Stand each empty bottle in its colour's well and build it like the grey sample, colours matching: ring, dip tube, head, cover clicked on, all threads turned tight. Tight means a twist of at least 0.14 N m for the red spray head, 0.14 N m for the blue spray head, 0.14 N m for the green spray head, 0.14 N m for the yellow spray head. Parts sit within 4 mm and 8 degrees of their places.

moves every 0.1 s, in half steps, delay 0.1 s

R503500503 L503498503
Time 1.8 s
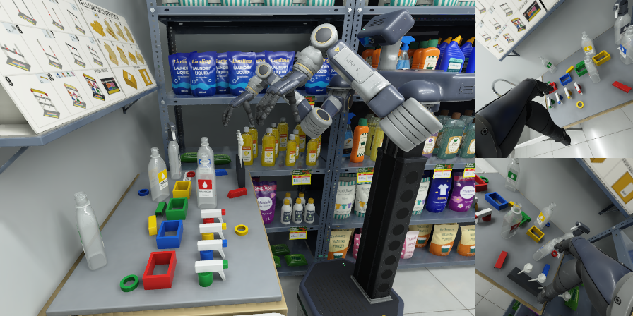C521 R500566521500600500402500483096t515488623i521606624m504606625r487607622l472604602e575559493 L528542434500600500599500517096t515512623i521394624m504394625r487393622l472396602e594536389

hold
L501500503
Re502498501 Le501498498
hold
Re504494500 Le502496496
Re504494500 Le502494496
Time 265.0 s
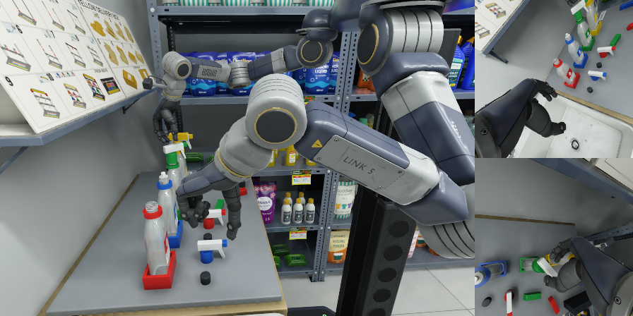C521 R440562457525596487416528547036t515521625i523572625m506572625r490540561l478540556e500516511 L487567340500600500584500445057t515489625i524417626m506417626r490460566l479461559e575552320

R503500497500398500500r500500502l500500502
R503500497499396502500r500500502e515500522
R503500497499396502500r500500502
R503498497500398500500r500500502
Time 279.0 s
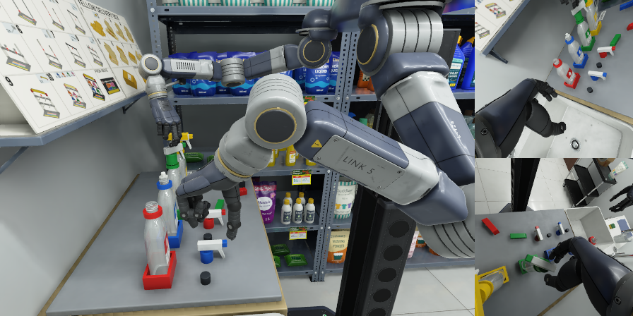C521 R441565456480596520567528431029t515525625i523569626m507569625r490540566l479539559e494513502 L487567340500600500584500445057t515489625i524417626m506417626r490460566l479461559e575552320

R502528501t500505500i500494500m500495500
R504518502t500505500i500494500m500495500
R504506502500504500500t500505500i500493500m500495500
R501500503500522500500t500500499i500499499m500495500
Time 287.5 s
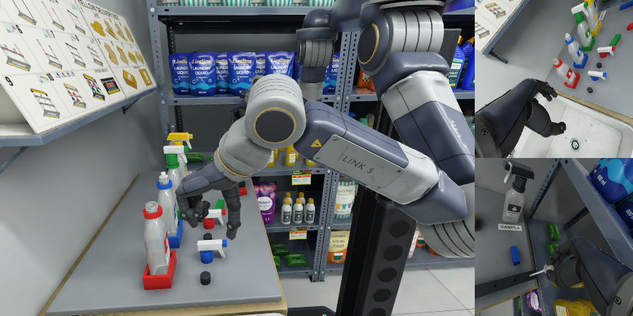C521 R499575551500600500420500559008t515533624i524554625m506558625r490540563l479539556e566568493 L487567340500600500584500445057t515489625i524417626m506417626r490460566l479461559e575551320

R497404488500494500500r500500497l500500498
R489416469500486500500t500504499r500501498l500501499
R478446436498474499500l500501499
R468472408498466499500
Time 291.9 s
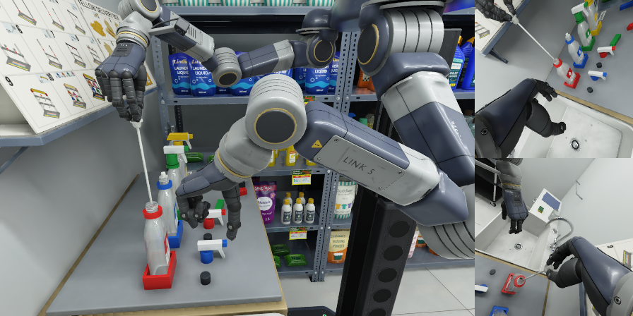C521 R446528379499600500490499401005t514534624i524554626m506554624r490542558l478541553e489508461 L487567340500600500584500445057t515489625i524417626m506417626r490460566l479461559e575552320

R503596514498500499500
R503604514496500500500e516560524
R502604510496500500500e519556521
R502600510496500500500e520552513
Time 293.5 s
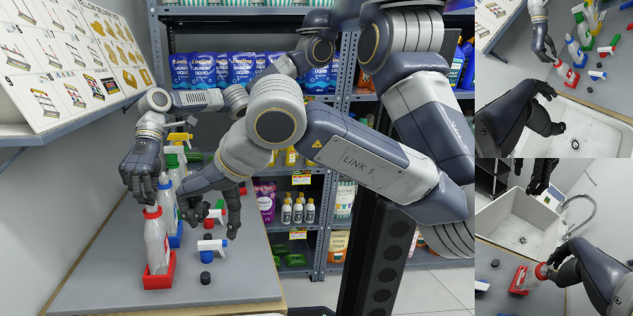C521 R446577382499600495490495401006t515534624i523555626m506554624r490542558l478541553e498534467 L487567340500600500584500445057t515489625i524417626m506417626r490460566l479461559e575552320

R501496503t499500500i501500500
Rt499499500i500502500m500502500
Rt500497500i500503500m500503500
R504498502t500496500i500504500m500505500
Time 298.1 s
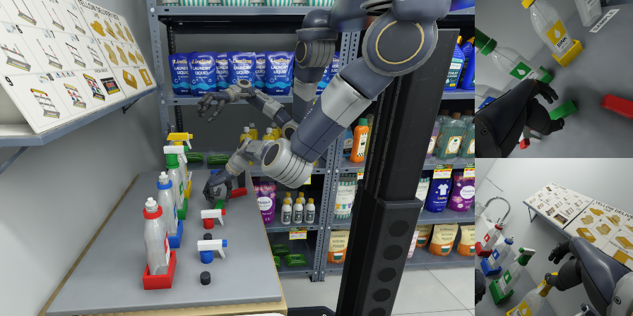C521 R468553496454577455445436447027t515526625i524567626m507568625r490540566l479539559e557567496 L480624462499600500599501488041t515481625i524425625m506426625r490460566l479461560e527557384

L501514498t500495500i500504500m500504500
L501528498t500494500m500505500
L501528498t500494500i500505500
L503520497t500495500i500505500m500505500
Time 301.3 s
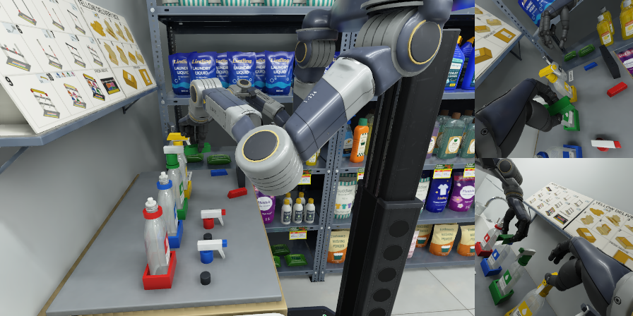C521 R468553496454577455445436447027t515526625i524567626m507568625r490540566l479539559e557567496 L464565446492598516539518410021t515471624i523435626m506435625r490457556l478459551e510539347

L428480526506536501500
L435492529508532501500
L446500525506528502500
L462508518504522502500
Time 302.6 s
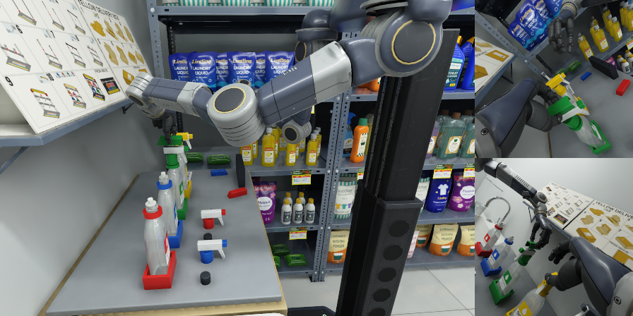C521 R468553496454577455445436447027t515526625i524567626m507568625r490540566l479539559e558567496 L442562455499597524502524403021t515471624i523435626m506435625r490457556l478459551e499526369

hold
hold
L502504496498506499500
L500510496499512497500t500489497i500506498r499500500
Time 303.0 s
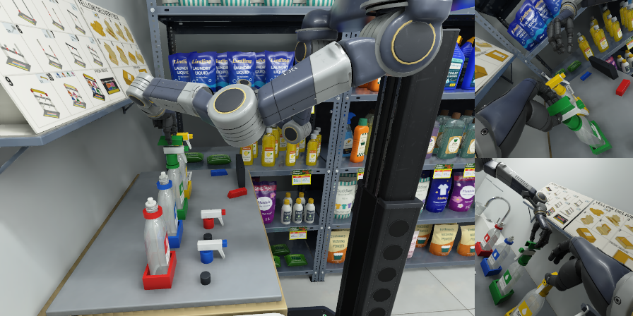C521 R468553496454577455445436447027t515526625i524567626m507568625r490540566l479539559e558567496 L442562455499597524502524403021t515471624i523435626m506435625r490457556l478459551e499526368

L501510498
L503508499
L504504500500502500500
L503500503498500499500
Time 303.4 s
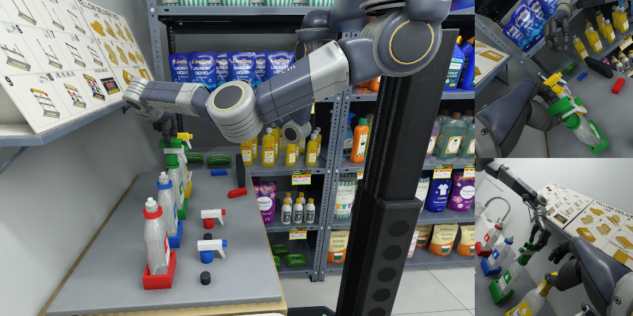C521 R467553496454577455445436447027t515526625i524567626m507568625r490540566l479539559e557567496 L441564455502597524497524403021t514471624i524435625m506435625r490457556l478459551e498525371

L504498506487500499500
L505500509476500500500
L503500508471500501500
L504502506473500502500
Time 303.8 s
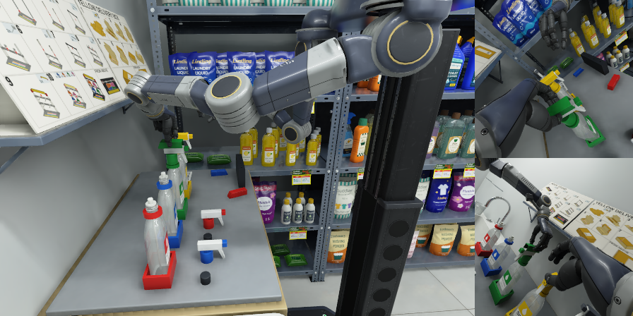C521 R468553496454577455445436447027t515526625i524567626m507568625r490540566l479539559e558567496 L442565456502599512497512401021t514471624i524435625m506435625r490457556l478459551e497521376

L504506502482500501500
L503512497
L503516493
L502516494
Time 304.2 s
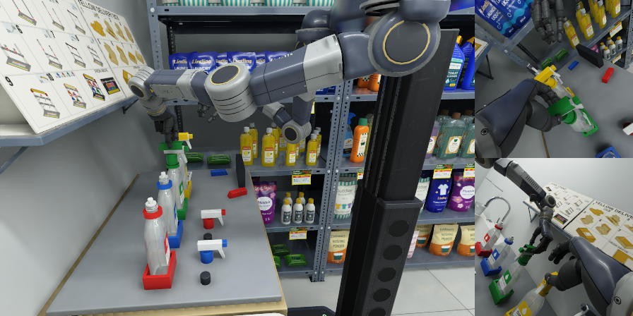C521 R468553496454577455445436447027t515526625i524567626m507568625r490540566l479539559e558567496 L442567457502600501497501400021t514471624i524435625m506435625r490457556l478459551e496517382

L503508497
hold
hold
hold
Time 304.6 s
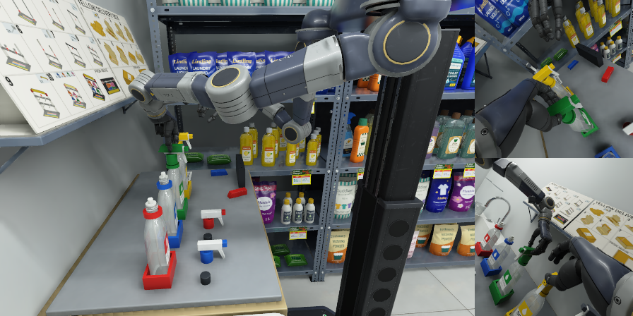C521 R468553496454577455445436447027t515526625i524567626m507568625r490540566l479539559e558567496 L442569457502600501497501400021t514471624i524435625m506435625r490457556l478459551e497518382

L503502497t502485496i499507498m500507497
L503504497t504474491i498512496m500513495r500500501l501500501
L503512497t505465485i497517493m499517492e500496504
L503522497
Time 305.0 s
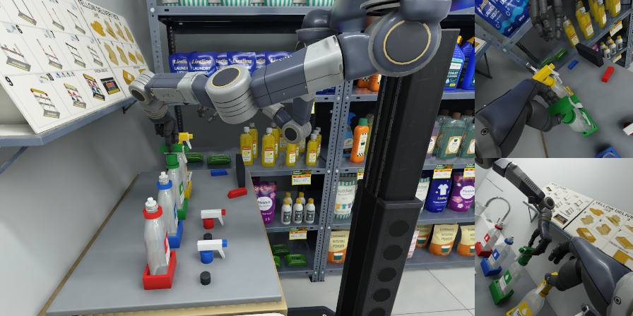C521 R468553496454577455445436447027t515526625i524567626m507568625r490540566l479539559e557567496 L442569457502600502497502400020t515471624i523436625m506436625r490457556l478459551e497518382

L502528494i498517494r500500499
L502532494l500500499
L502534494t504465484
L502530494
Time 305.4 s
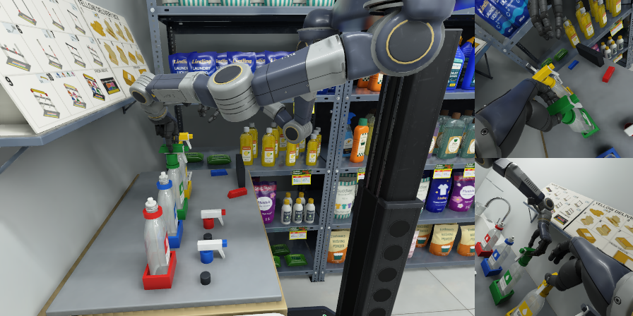C521 R468552496454576455445436447027t515526625i524567626m507568625r490540566l479539559e557567496 L442570457501600503497503400019t515470624i523436624m505436624r490457556l478459551e497517383

L502518494
L502504494
L502494496
L503488497
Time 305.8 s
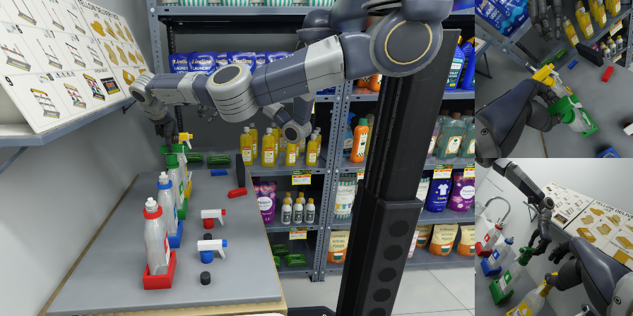C521 R467553496454577455445436447027t515526625i524567626m507568625r490540566l479539559e557567496 L441569457502600502497502400019t515470624i523436625m505436624r490457556l478459551e497517382

L506488496
L506490496
hold
hold
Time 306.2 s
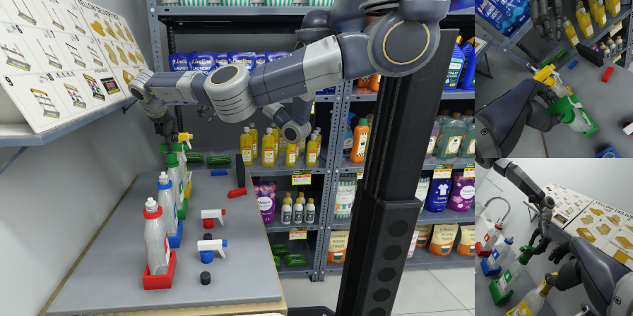C521 R468553496454577455445436447027t515526625i524567626m507568625r490540566l479539559e558567496 L441568456502600501497501400019t515470624i523436625m505436625r490457556l478459551e496517381

hold
hold
hold
L503496497
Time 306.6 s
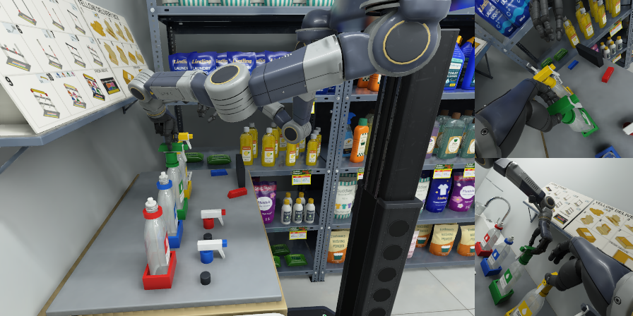C521 R467553496454577455445436447027t515526625i524567626m507568625r490540566l479539559e558567496 L441568457502600501497501400019t515470624i523436625m505436625r490457556l478459551e497517382

hold
hold
hold
L505504498502490501500t504468487i498515495m500515494
L507508499501480503500t503474490i499512496m500512495
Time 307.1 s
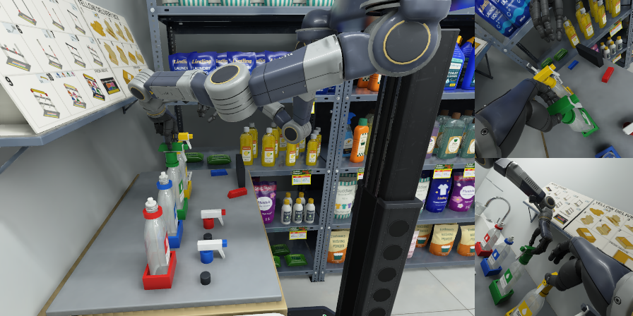C521 R468553496454577455445436447027t515526625i524567626m507568625r490540566l479539559e558567496 L441568457502600501497501400019t515470624i523436625m505436625r490457556l478459551e496516382

L506506496499484502500t502478493i499510497m500511496
Lt502481494i499509497m500509496
Lt502483495i499508498m500508497
Lt502484495i499507498
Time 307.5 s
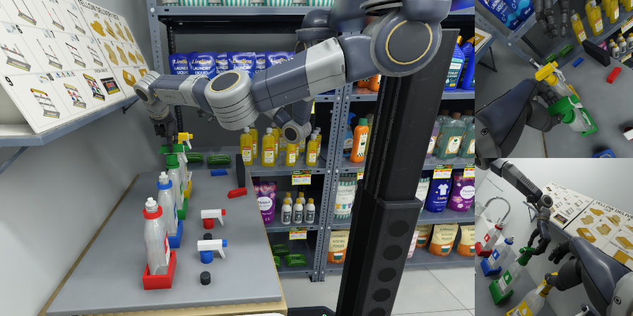C521 R468553496454577455445436447027t515526625i524567626m507568625r490540566l479539559e558567496 L442569456501600502507502400020t515471624i523436625m506436625r490457556l478459551e497520377

Lt501488497i499505499m500505498
L503496497t500496499i500502499m500502499
Lt500501500i500499500m500499500
L503496497t500502500i500498500m500498500
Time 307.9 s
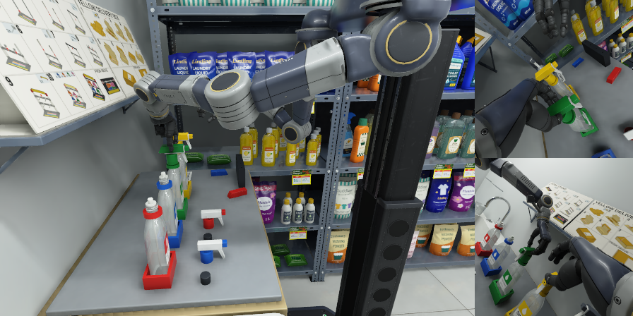C521 R467553496454577455445436447027t515526625i524567626m507568625r490540566l479539559e558567496 L442569457501600501507501400022t515472624i523435625m506435625r490457556l478459551e497519377

L503496497t500503500i500497500m500497500
Lt500504500i500496500m500496500
Lt500507500i500493500m500493500r500500503l500500503
Li500495500r500501504l500501503
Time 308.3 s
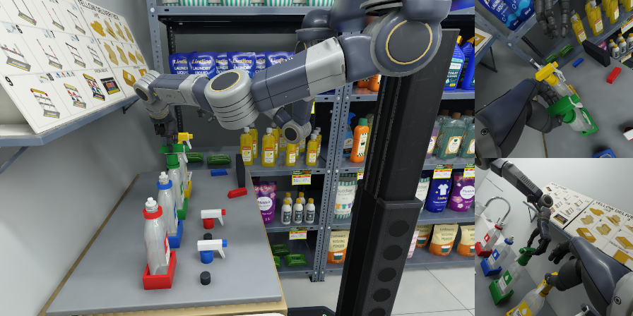C521 R468553496454577455445436447027t515526625i524567626m507568625r490540566l479539559e558567496 L442569457501600502507502400028t515475624i523432625m506432625r490457556l478459551e497519377

Lr500502507l501502506
L503488497t500499500i500501500m500501500r500501504l501501504
L503466497r500499503l500500503
L503452482r500500502l500500502
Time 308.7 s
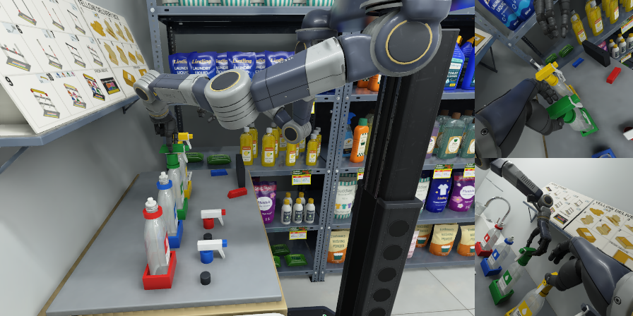C521 R467553496454577455445436447027t515526625i524567626m507568625r490540566l479539559e558567496 L442568457501600502507501400038t515480624i523427625m506427625r490459562l478460556e497519377

L502456451496500500500r500500502e492480462
L506474420492500499500e496490439
L523500405490500498500r500501501l501500501e505510422
L542528412489500500500r500501501
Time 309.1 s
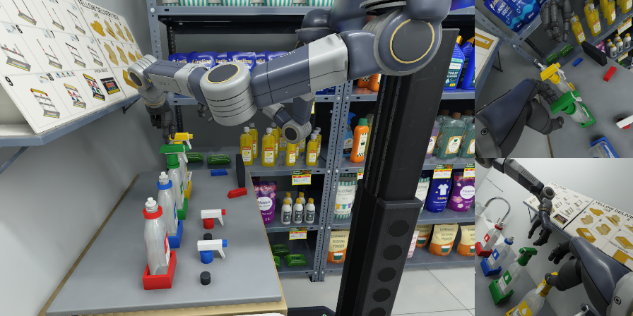C521 R468553496454577455445436447027t515526625i524567626m507568625r490540566l479539559e558567496 L442560447501600498507498400035t515478624i523428625m506428625r490459564l478460558e495516368

L557550429489498500500
L564570452487498499500r500500501
L565582476487500499500r500500501
L561588494489500500500e524540484
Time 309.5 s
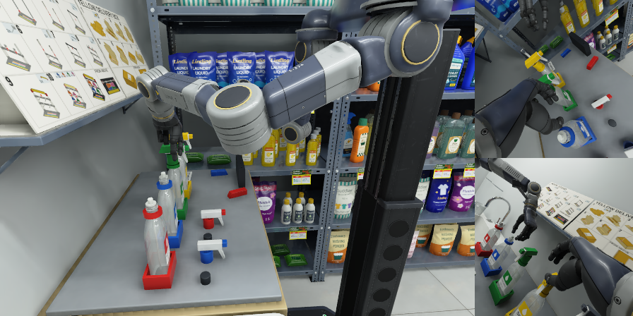C521 R468553496454577455445436447027t515526625i524567626m507568625r490540566l479539559e557567496 L453570431501600490508490401035t515478624i523428625m506428625r490460565l479460559e501525352

L556594502489500500500e520536498
L551598509487500499500e517534512
L546598515490500498500
L538594518489500500500
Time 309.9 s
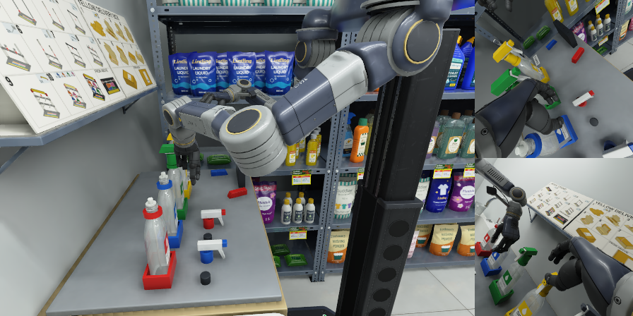C521 R468553496454577455445436447027t515526625i524567626m507568625r490540566l479539559e557567496 L465591431501598481508481402035t515478624i523428625m506428625r490460566l479460559e506534351

L529586519491498501500
L523572517493498501500
L516554513496500500500
L508536506496500500500e499504522
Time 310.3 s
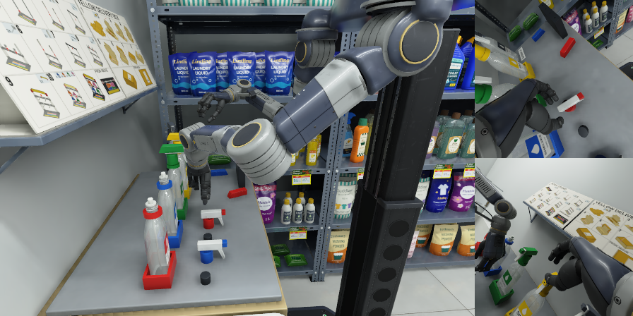C521 R468553496454577455445436447027t515526625i524567626m507568625r490540566l479539559e557567496 L471610435502597474509474404035t515478624i523428625m506428625r490460566l479460559e509540357

L504516502e498498510
L503502499e497498501
hold
hold
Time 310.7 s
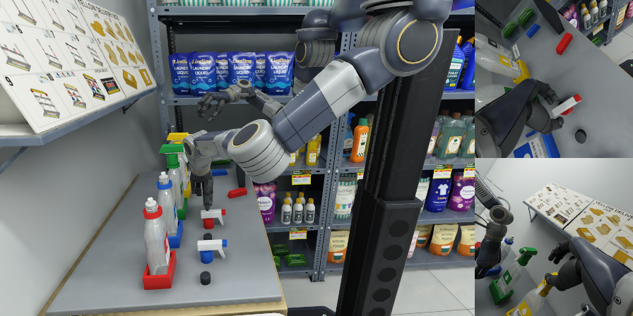C521 R467553496454577455445436447027t515526625i524567626m507568625r490540566l479539559e557567496 L472615436502596472509472404035t515478624i523428625m506428625r490460566l479460559e508541360

hold
L501516498t500497500i500502500m500503500
L501532498t500495500i500504500m500504500
L503534499m501504500
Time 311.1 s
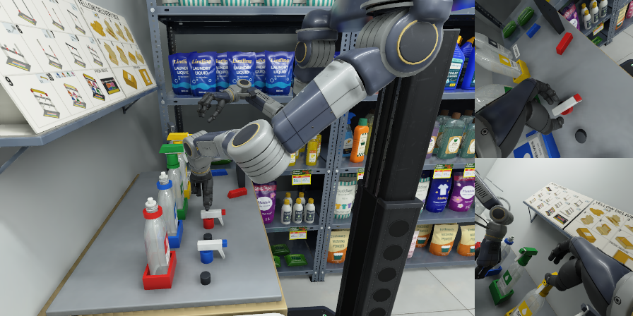C521 R468553496454577455445436447027t515526625i524567626m507568625r490540566l479539559e557567496 L472616436502596472509472404034t515478624i523429625m506429625r490460566l479460559e509541360

L503524499502500501500t500496500i500504500m501504500
L503514497t500496500i500504500m500504500
L503506497t500496500i500504500m500505500
L503502499t500496500i500504500m500505500
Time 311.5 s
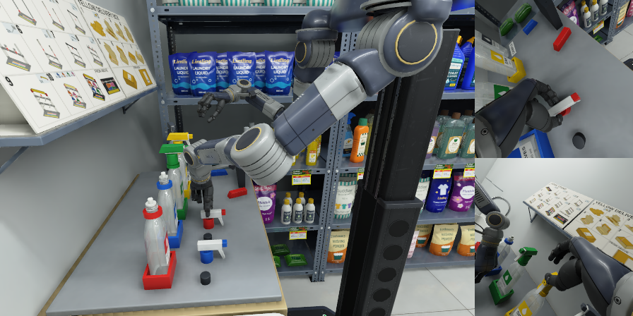C521 R467553496454577455445436447027t515526625i524567626m507568625r490540566l479539559e557567496 L472622436502596473509473404023t515472624i523434625m507434625r490460566l479460559e510543362

Lt500496500i500504500m500505500
Lt500501500i500504500m500499500
L502500496i500502500
Lt500495499m500503499r500500499
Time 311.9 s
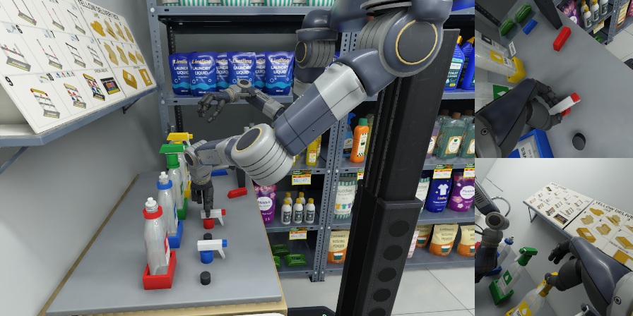C521 R468553496454577455445436447027t515526625i524567626m507568625r490540566l479539559e557567496 L472622436502596473509473404018t515470625i524438625m507438626r490460566l479460559e510543362

Lt501489497i500502499m500506498r500500497l500500498
Lt501487497i499504498m499507498
Li499505498r500500497l501500497
Lr500500497
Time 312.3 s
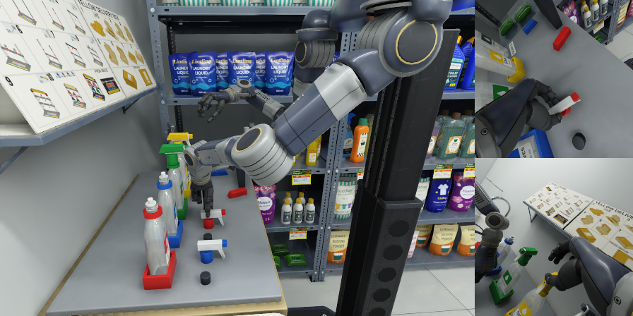C521 R468553496454577455445436447027t515526625i524567626m507568625r490540566l479539559e557567496 L472622436502596473509473404016t515469624i524438625m507438625r490460564l479460558e510543362

Lm500506498l501499498
L502500496r500500497l500500498
hold
Lt500490497r500499497l500500498
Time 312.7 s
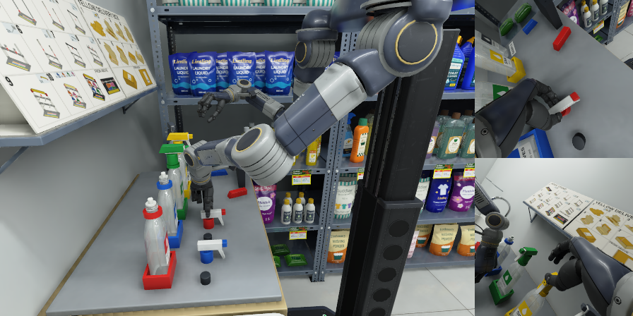C521 R468553496454577455445436447027t515526625i524567626m507568625r490540566l479539559e557567496 L472622436502596473509473404015t515468624i523438625m506438625r490460561l479460555e510544362

hold
L503488497r500499498l500499498
L503468497
L499444491r500499498l500499498
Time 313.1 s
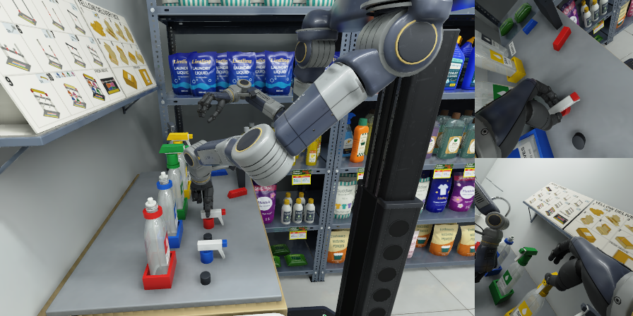C521 R468553496454577455445436447027t515526625i524567626m507568625r490540566l479539559e557567496 L472622436502596473509473404015t515468624i523438625m506438625r490459558l479460553e510543362

L498426480503500499500e490476463
L496416463504500500500e494474449
L494414449506500501500r499499499e502478440
L489416439506500501500e507480438
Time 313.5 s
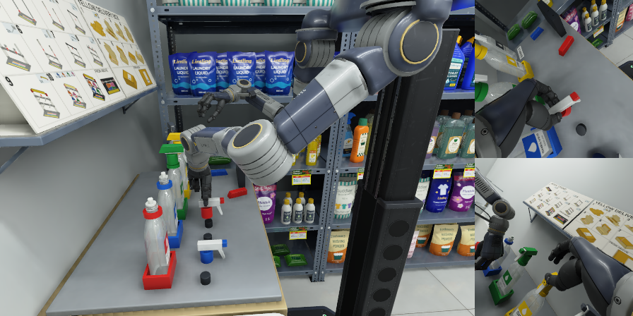C521 R467553496454577455445436447027t515526625i524567626m507568625r490540566l479539559e557567496 L471607432502597475509475404015t515468624i523438625m506438625r490458556l478459551e509539354

L487418434506500501500e509478439
L488420432507500499500e512478442
L484422430507500499500e512478446
L481424429506500501500e512476453
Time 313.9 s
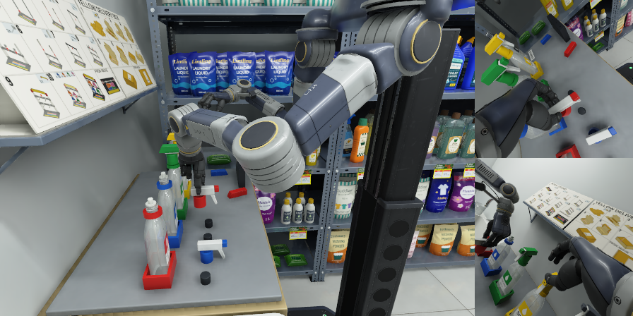C521 R468553496454577455445436447027t515526625i524567626m507568625r490540566l479539559e558567496 L468589418501598480509480402015t515468624i523438625m506438625r490457556l478459551e511535340

L479428428506500501500e512476457
L475430426506500501500e510474461
L471434425506500501500e508472466
L463438423506498501500e503470473
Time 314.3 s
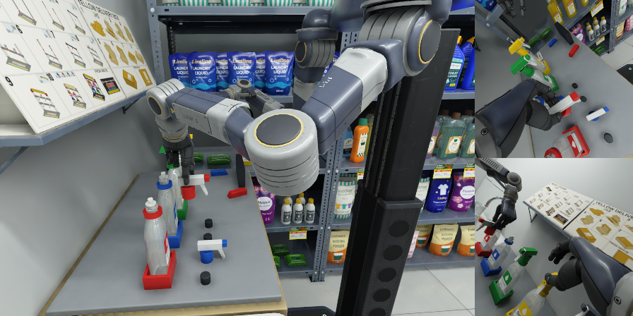C521 R468553496454577455445436447027t515526625i524567626m507568625r490540566l479539559e557567496 L463573403500599485509485401015t515468624i523438625m506438625r490457556l478459551e514530329

L459444424506498501500
L457456429504500500500
L455468437504500500500
L460484452
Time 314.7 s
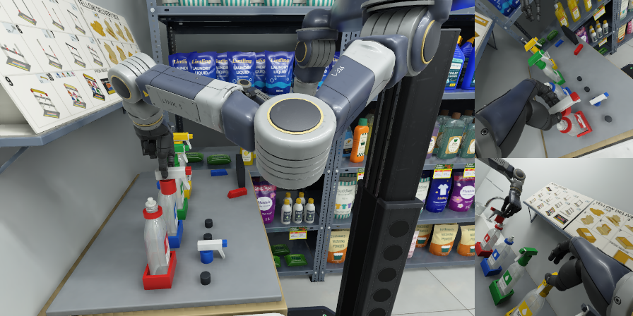C521 R468553496454577455445436447027t515526625i524567626m507568625r490540566l479539559e557567496 L453561387500600490510490401015t515468624i523438625m506438625r490457556l478459551e515524324

L470502468m500507497
L483508484500500500500
L494506493
hold
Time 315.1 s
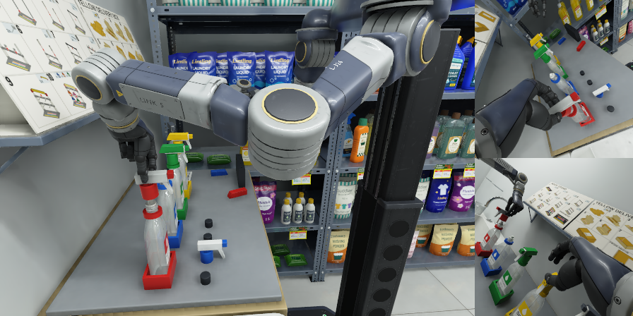C521 R467553496454577455445436447027t515526625i524567626m507568625r490540566l479539559e558567496 L446561379501600492510492401015t515468624i523438625m507439625r490457556l478459551e513522325

hold
hold
hold
L502498501
L503498503
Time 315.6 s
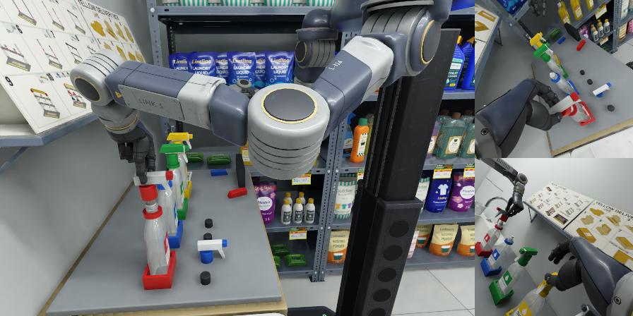C521 R468553496454577455445436447027t515526625i524567626m507568625r490540566l479539559e558567496 L446561379500600492510492401015t515468624i523438625m507439625r490457556l478459551e513522325

hold
hold
hold
L502514496507502503500
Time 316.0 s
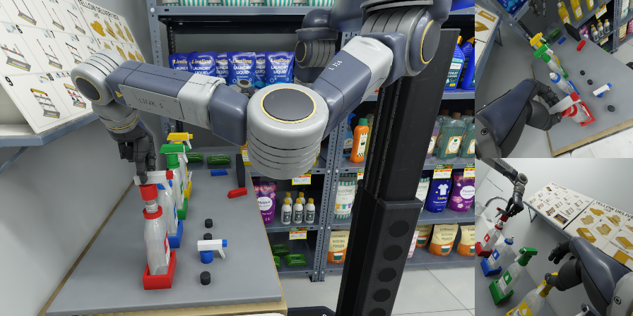C521 R468553496454577455445436447027t515526625i524567626m507568625r490540566l479539559e558567496 L446561379500600492510492401015t515468624i523438625m507439625r490457556l478459551e513522325

L502528494514504504500
L504528495510502502500e512516497
L503520497
L502510501
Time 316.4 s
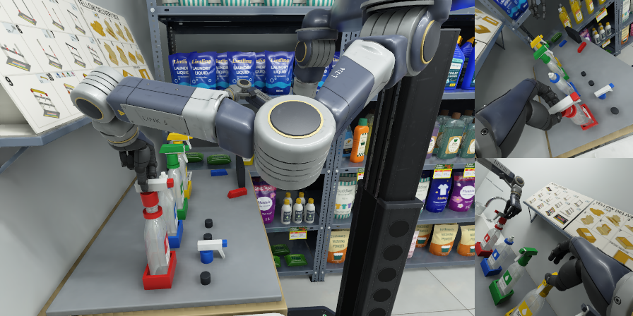C521 R467553496454577455445436447027t515526625i524567626m507568625r490540566l479539559e558567496 L446566379499600498509498400015t515468624i523438625m507439625r490457556l478459551e515525325

L501504507
L502502512494500499500
L502504512486500498500
L502504512478500499500
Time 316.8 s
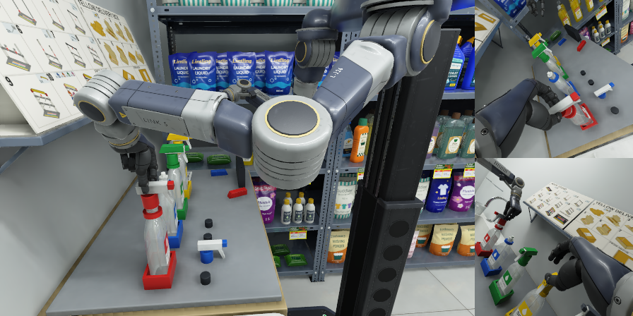C521 R468553496454577455445436447027t515526625i524567626m507568625r490540566l479539559e558567496 L446568380499600495509495400015t515468624i523438625m507439625r490457556l478459551e515526326

L503504514477500499500
L503504512480500500500
L503504508485500500500
L503502503
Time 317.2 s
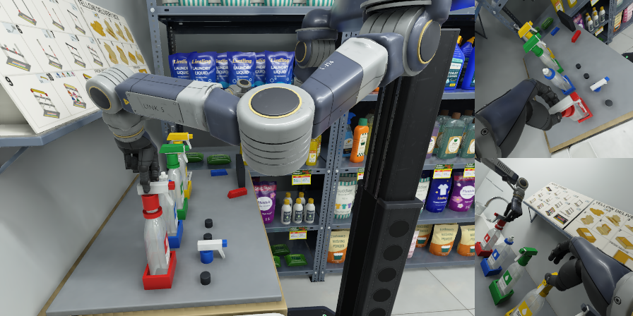C521 R467553496454577455445436447027t515526625i524567626m507568625r490540566l479539559e558567496 L446569382500598479509479403015t515468624i523438625m507439625r490457556l478459551e511522328

hold
hold
hold
hold
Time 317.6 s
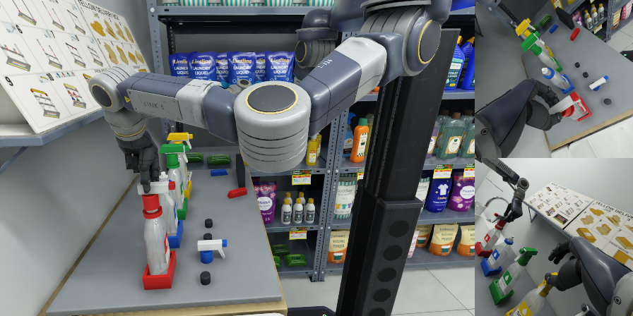C521 R468553496454577455445436447027t515526625i524567626m507568625r490540566l479539559e558567496 L446569382500597477509478403015t515468624i523438625m507439625r490457556l478459551e510521329

hold
L503502499
hold
L503500497
hold
Lt500490497i500504499m499507496
